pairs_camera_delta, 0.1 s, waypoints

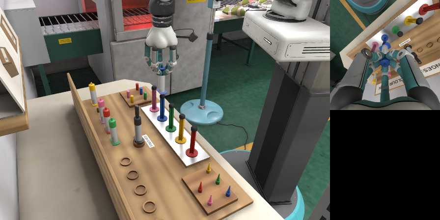R -11 -135 833, -1 82 57, -88 26 -39, 16, tips 0 -17 145, 16 -5 145, 9 13 145, -9 13 145, -15 -5 145. Base. Camera 588, 1 -83 -56

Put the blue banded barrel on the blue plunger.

position x=+3 y=+32 z=+24 rotation rx=+0.0 ry=+0.9 rz=+0.5 grip=-14 thumb thumb_x=+0 thumb_y=+20 thumb_z=-13 index index_x=-27 index_y=+8 index_z=-20 middle middle_x=-16 middle_y=-23 middle_z=-20 ring ring_x=+17 ring_y=-23 ring_z=-20 little little_x=+27 little_y=+8 little_z=-20 | base forward=+0 left=-1 turn_left=+0.0
